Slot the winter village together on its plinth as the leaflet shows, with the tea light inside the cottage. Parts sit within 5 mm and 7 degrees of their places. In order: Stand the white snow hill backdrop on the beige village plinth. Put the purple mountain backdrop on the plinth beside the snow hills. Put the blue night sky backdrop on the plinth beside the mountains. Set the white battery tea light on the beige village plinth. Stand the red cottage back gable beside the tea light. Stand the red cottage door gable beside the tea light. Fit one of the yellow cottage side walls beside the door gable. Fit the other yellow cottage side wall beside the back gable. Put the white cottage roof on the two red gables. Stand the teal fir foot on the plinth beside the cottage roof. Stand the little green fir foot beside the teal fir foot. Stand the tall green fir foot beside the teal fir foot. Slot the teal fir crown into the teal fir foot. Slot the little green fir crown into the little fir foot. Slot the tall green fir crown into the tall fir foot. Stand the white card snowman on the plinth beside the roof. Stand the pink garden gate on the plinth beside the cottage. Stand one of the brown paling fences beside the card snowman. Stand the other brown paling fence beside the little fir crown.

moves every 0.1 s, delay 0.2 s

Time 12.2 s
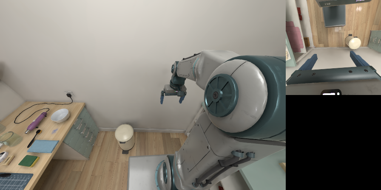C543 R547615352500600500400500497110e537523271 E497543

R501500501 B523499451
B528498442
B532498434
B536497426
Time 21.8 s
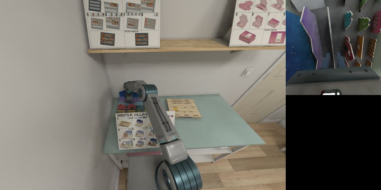C543 R470694420501600500499500400022e508595352 E497543

hold
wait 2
R500500500500500500478
hold
hold
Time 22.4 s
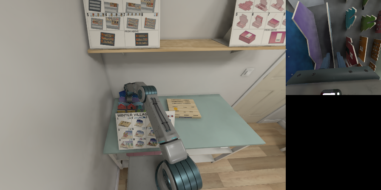C543 R470696420500600500499500400022e508596352 E497543

hold
hold
hold
hold
hold
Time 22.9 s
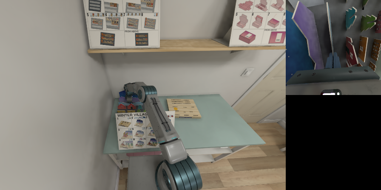C543 R470696420501600500499500400002e508596352 E497543

R502500498
R503500495
R505500494
R506500492
R507500491
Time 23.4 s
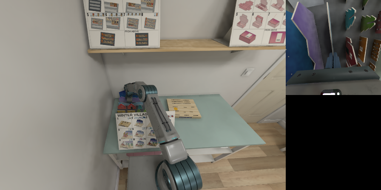C543 R471696420500600502499502400002e509594352 E497543

R508501490
R508501490
R508501490
R508501491
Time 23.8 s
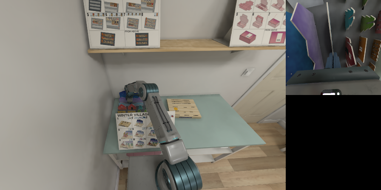C543 R472696417499600502500502400002e510590351 E497543

R507501492
R508501491498501499500
R508501490
R508501491
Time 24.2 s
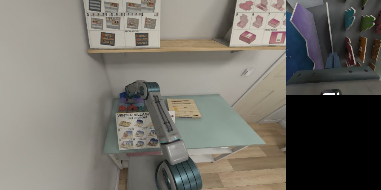C543 R474696415499600502500502400002e511588351 E497543

R507501492
R508501491
R508501490
R506501494
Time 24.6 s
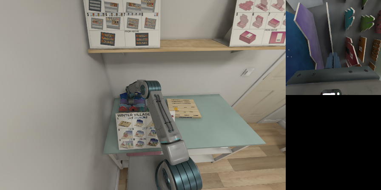C543 R476696413499600502500502400002e513585350 E497543

R502501499
R501501500
R500501501
hold
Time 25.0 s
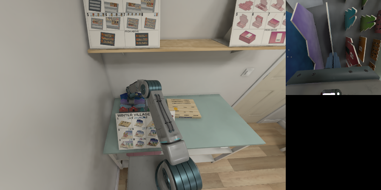C543 R476696412500600501500501400002e512586350 E497543

hold
hold
hold
hold
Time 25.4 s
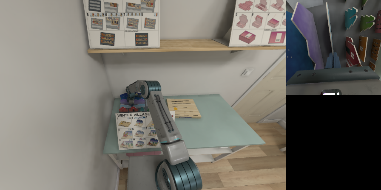C543 R476696412500600500500500400002e512586351 E497543

hold
hold
hold
R500489500
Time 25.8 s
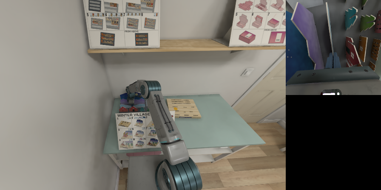C543 R476696412500600500500500400002e512586351 E497543

R502476500
R510461499
R522457497
R537465495
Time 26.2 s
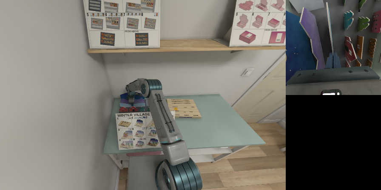C543 R477688412500600500499500400002e514580349 E497543

R549477493499501500500
R556484492
R557485492
R557485492500500500500
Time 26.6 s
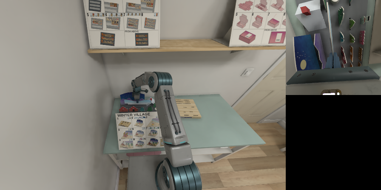C543 R495676410500600500498500400002e526567344 E497543

R557486493500501500500
R557487494
R557489496
R558490499
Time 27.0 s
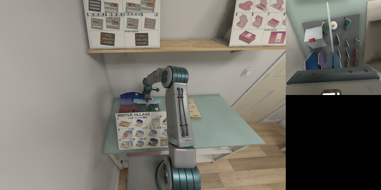C543 R519671406500600500497500400002e539559339 E497543

R559492502500501499500
R559493504
R558495506500501500500
R558496508500501500500
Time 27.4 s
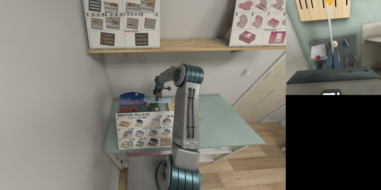C543 R543667407500600500496500400002e551557335 E497543

R558498510
R557499513500501499500
R557501515
R557502517
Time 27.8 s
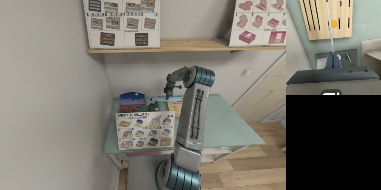C543 R566666410500600500495500400002e563561336 E497543

R557502517
R556503517501501500500
R555504517
R553508516500501499500
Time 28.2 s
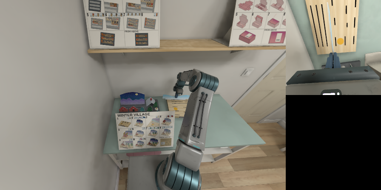C543 R590667417500600500494500400002e573571339 E497543

R547512515500501499500
R529518509
R511520504
R501514501
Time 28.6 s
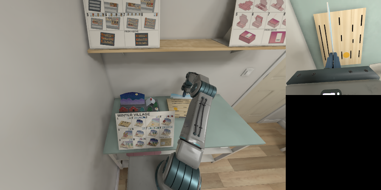C543 R608672422500600500493500400002e580587343 E497543

hold
hold
hold
hold
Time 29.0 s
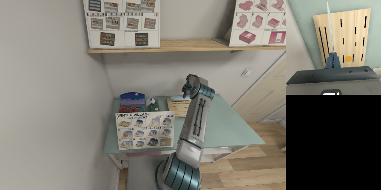C543 R609675422501600500493500400002e580589344 E497543

hold
R499506501500499500500
R498514501
R498522501499499501500
R499525501499499501500
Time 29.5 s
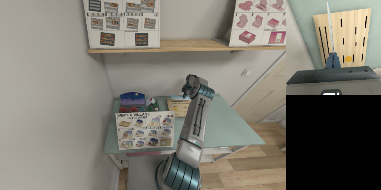C543 R608678423501600500494500400002e580590344 E497543

R499523501
R500516501
R500508500
hold
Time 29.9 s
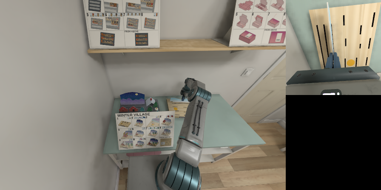C543 R608687423500600499495499400002e581597346 E497543

hold
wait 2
R500503500
R501506500
R501507500
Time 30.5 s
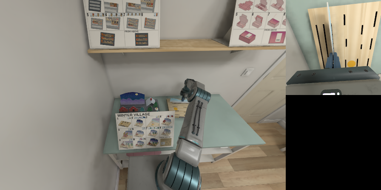C543 R608688423500600499495499400002e581597346 E497543

R501506500
R500506499
R500507499
R500508500
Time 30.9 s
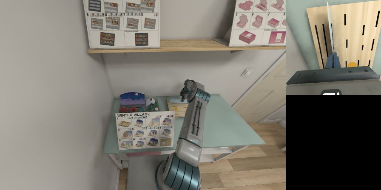C543 R608690423500600499495499400002e581599346 E497543

R500507500
R500504500
R500501500
hold
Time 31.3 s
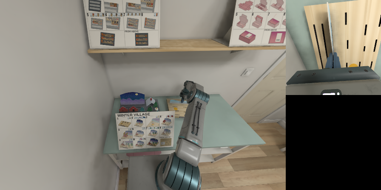C543 R608693423500600499495499400002e581601347 E497543

hold
R500501497
R500501495
R501501493
R501501490
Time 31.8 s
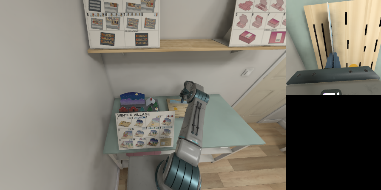C543 R608693423500600500495500400002e581599346 E497543

R500501488
R500501487
R501501489
R501501490
